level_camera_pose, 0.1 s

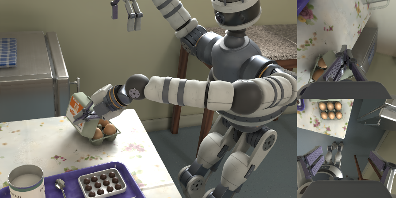R -55 380 1166, 0 100 0, -54 0 84, 120. L -161 583 894, -72 64 28, -59 -77 23, 0. Camera 710, 4 49 87, 100 -7 0
R486595541500600500446500584120 L460646473428564528441423523000

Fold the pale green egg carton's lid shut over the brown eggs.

L467645484429564528440423523000
